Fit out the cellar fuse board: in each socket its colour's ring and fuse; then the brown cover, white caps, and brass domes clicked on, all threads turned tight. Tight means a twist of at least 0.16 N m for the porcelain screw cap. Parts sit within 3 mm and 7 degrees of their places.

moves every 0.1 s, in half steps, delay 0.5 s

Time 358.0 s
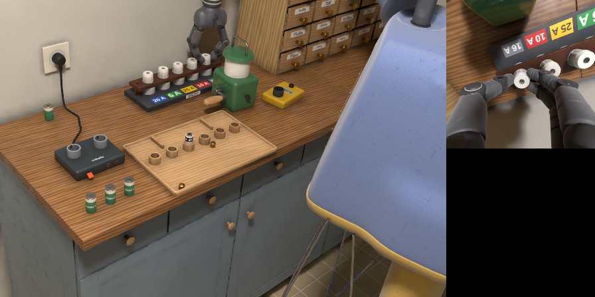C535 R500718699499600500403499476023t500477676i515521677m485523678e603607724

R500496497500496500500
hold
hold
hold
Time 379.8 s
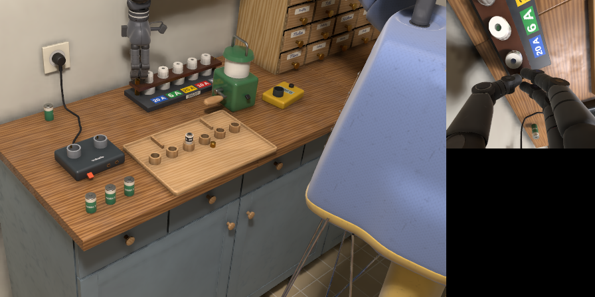C535 R448715652500600501528501404000t500491676i515509678m485508678e547584681

R500508497t500510494i500492496m500492496
R502508499t500505497i500497499m500496499
R502508499t500499499i500501500m500501500
R502510496t500496501i500504501m500504501
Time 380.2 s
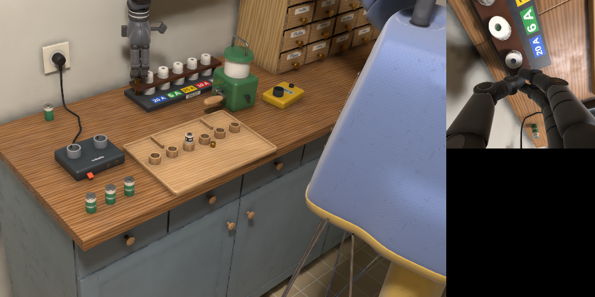C535 R448715652500600501528501404000t500497673i515504676m485504676e547584681

R502512496i500504501
R500514497t500499500i500501500m500501500
R500516497t500501500i500499500m500499500
R502518496t500502500i500497499m500497499
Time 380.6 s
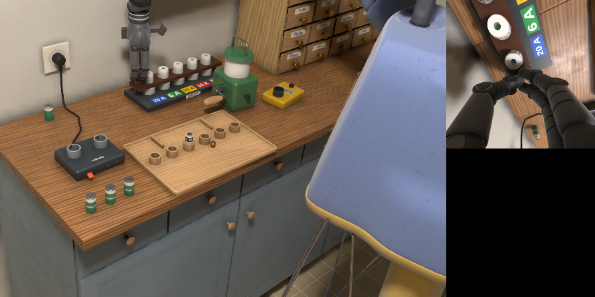C535 R448717653499600501528501404000t500495674i515505676m485505677e546585681

R502516496499498498500
R503516495t500503500i500496499m500496499
Rt500504500i500495499m500495499
Ri500494498m500494498
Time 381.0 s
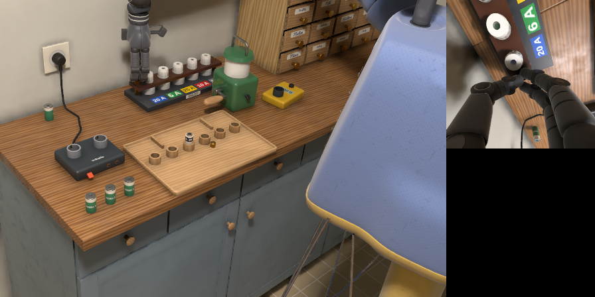C535 R448718653499600501528501404000t500495672i515508677m485507677e546586681

Rt500505499m500493497
R502508493t500503500i500496498m500496498
R502494493t500495502i500503500m500503500
R504474492t500487503i500510501m500510501
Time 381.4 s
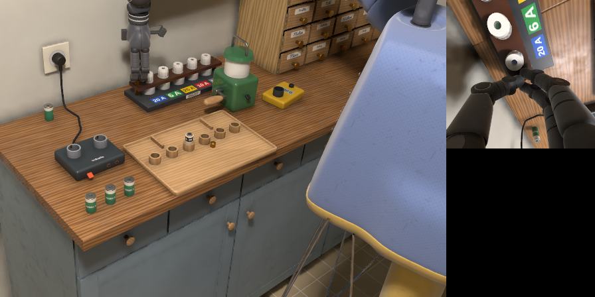C535 R448718653499600500528501404000t500496672i515507677m485507677e546587682

R506452492500498500500t500485503i500511501m500511501
R516448482500490500500
R532468466500478500500t500495501e516470494
R554490446502458499500e517470496
R573498428502440499500e523466497
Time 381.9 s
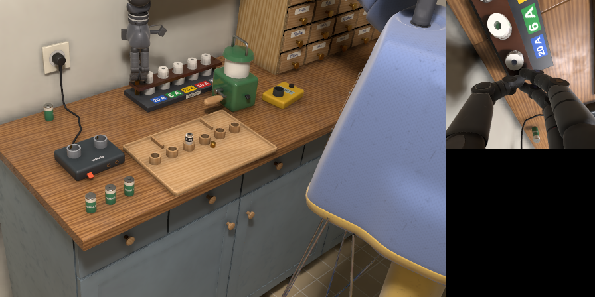C535 R448717653500600500528500404000t500495673i515507677m485507677e546586681

R585498415500428500500e526462497
R593498408500420500500e525462493
R594500407499416498500e521462488
R594506407500414497500e513466481
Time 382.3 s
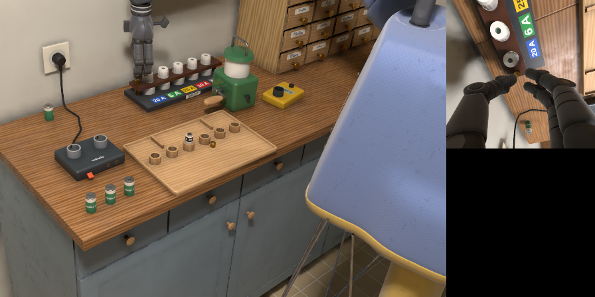C535 R451710649500600500536500407014t500481676i515518678m485517678e549580681

R592516407500414497500e505474481
R593530405499416498500e494486479
R594542407499416498500e481494474
R594550407499418498500e470502473
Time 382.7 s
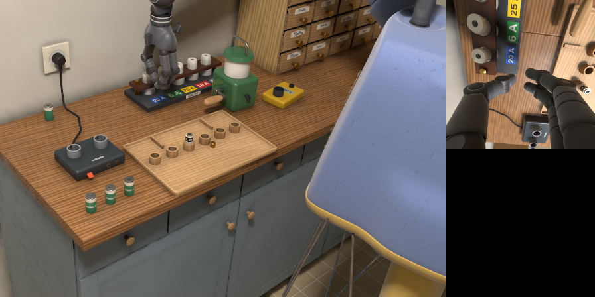C535 R468709633499600501576501435015t500480676i515518678m485518678e555571679

R585548415499428498500e464510472
R573542428499440498500e464514472
R552530447499458498500
R531520469499476498500
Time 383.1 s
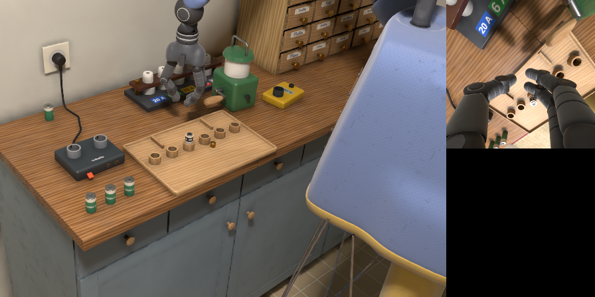C535 R490714612499600501600501498015t500480676i515518678m485518678e555564673

R514510486499490498500
R505506493
hold
hold
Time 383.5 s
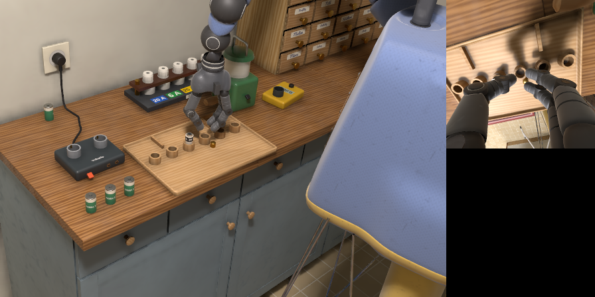C535 R507724596499600501589500546015t500480676i515518678m485518678e548565666

hold
hold
hold
hold
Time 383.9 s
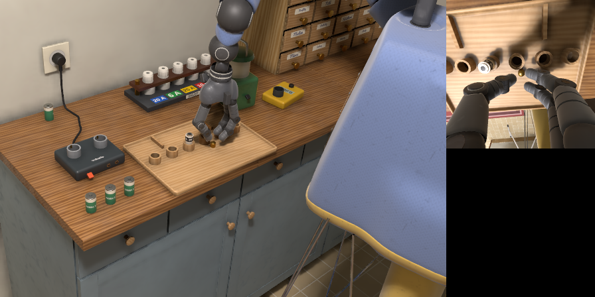C535 R509726593500600500585500553015t500480676i515518678m485518678e547566665

hold
R499504498
R497512500
R497520500
R498522501
R500520500
R502516499
R502510496
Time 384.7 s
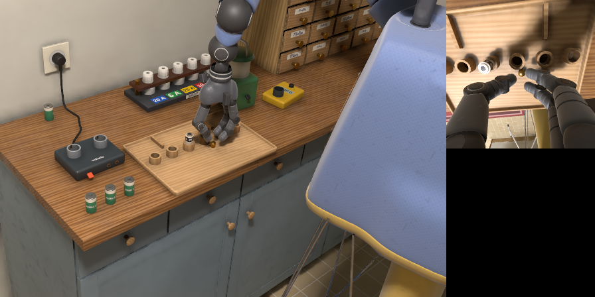C535 R509726593500600500585500552015t500480676i515518678m485518678e547566666

hold
R500500497
hold
hold
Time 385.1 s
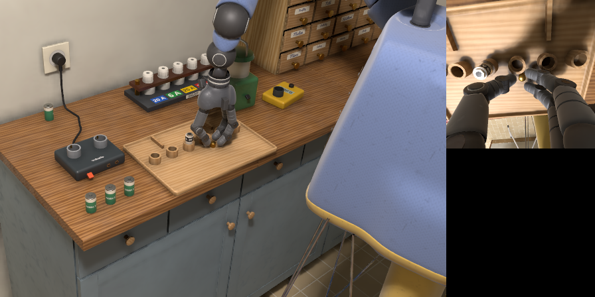C535 R509731594500600500585500552015t500480676i515518678m485518678e544570666

Rt500504500i500495500m500495500
R502498499
R504498499t500505500
R504500499t500504500i500495500m500494500
Rt500504500i500495500m500495500
Rt500500499i500499500m500495500
